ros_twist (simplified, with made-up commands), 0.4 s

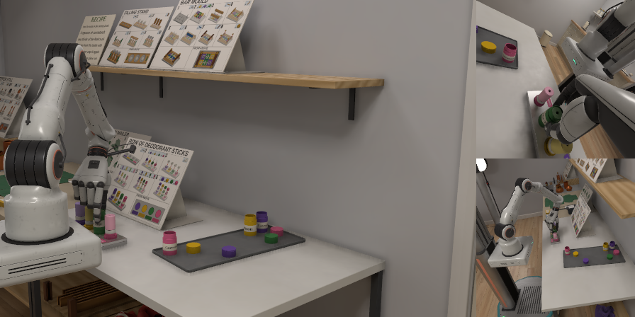R 357 345 82, -2 -2 -100, -58 -82 3, 24, tips 22 35 176, 22 97 178, 9 64 89, -14 61 80, -31 59 73. Base. Camera -337 -1416 626, 57 80 -19, 82 -58 1

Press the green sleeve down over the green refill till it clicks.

twist: {linear: {x: 0.000, y: 0.000, z: 0.026}, angular: {x: 0.01, y: -0.01, z: 0.00}}
gripper: {position: 0.030}
thumb: {thumb_x: 0.000, thumb_y: -0.011, thumb_z: 0.000}
index: {index_x: -0.002, index_y: 0.010, index_z: 0.000}
middle: {middle_x: 0.000, middle_y: -0.008, middle_z: 0.030}
ring: {ring_x: 0.001, ring_y: -0.007, ring_z: 0.021}
little: {little_x: -0.001, little_y: -0.006, little_z: 0.018}
cmd_vel: {linear: {x: 0.000, y: 0.000}, angular: {z: 0.000}}
